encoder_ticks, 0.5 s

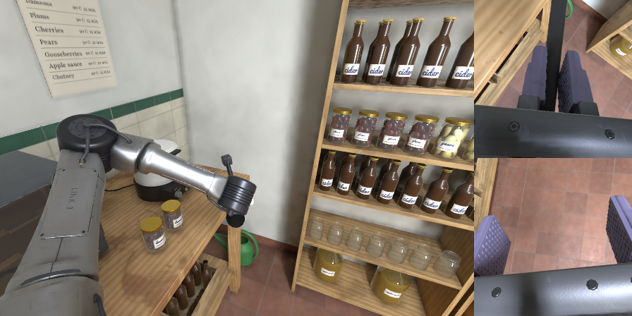R joints 57 32 -37 128 -111 81 13, 466 -65 241, 40 70 -59, 88 -48 3, 94. L joints 7 113 -21 125 -128 84 115, 372 605 195, 21 76 -62, 96 -27 0, 15. Torso joints 427. Base. Head 70 27. Camera 192 86 606, 31 84 -45, 94 -35 0
2692,2417,1630,3506,785,2969,2197,94,2131,3332,1811,3472,586,3008,3355,15,427,0,0,2048,2842,2354

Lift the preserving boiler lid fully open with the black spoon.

2693,2417,1630,3506,785,2969,2197,94,2144,3333,1783,3387,623,3030,3364,0,427,0,0,2048,2842,2354
